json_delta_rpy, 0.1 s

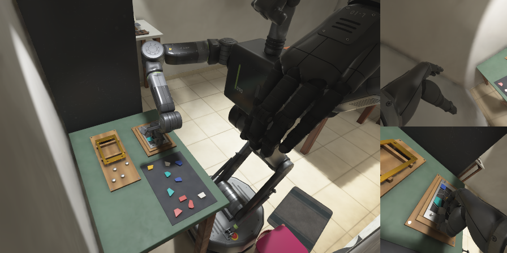R 391 -171 18, -1 -4 -100, -2 -100 4, 9, tips 18 30 107, 18 63 108, 7 45 64, -10 42 58, -22 41 53. L 456 401 577, 0 0 -100, -100 0 0, 96, tips 15 12 123, 21 -106 124, 4 -106 125, -13 -107 122, -28 -104 102. Base. Camera 689 528 756, -43 -63 -65, -85 52 6

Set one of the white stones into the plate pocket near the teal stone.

{"right": {"position": {"x": 0.1, "y": -0.1, "z": -1.2}, "grip": 0.00}}
